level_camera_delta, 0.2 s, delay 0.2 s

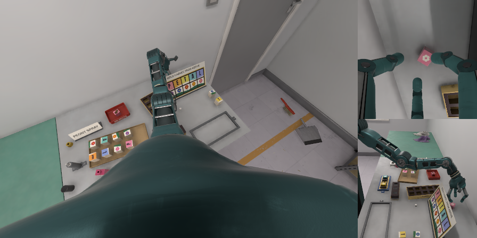R -99 599 641, 3 99 16, -17 16 -97, 53, tips 0 -35 153, 30 18 153, -30 17 152. Base. Camera 678, 0 89 45, 100 0 0

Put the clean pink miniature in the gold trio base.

R505536501500497500499t500499500i500500500m499500500 B500500500
